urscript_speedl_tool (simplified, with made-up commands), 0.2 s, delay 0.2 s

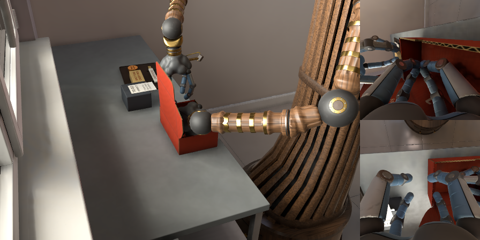R -9 790 1372, 7 100 -7, -47 -3 -88, 75, tips 0 -40 179, 40 0 179, 14 55 182, -40 0 179. L 21 833 1254, -18 50 85, 81 57 -16, 5, tips 0 14 178, 12 1 178, 1 -11 178, -11 2 178. Base. Camera 1675, 0 56 83, 100 0 0

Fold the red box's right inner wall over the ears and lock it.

right: speedl(in_tool([0.000, 0.000, 0.000, 0.00, 0.00, 0.00]), a=5)
right: rq_move(180)
right: set_thumb([0.000, 0.000, 0.000])
right: set_index([0.000, 0.000, 0.000])
right: set_middle([-0.016, -0.024, -0.015])
right: set_ring([0.000, 0.000, 0.000])
left: speedl(in_tool([0.000, 0.000, 0.000, 0.00, 0.00, 0.00]), a=5)
left: rq_move(255)
left: set_thumb([0.000, 0.000, 0.000])
left: set_index([0.000, 0.000, 0.000])
left: set_middle([0.000, 0.000, 0.000])
left: set_ring([0.000, 0.000, 0.000])
set_base([0.000, 0.000, 0.00])
